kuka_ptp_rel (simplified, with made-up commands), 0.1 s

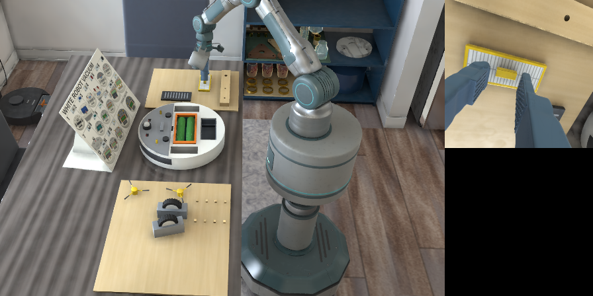R joints 47 48 90 7 50 -50, 426 -410 811, 0 16 -99, 3 99 16, 39. Torso joints 129. Base. Camera 337 1475 2103, 0 -74 -67, -100 -2 2

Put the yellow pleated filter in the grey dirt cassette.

PTP_REL {A1 -0.05, A2 0.34, A3 0.19, A4 0.07, A5 -0.54, A6 -0.05}
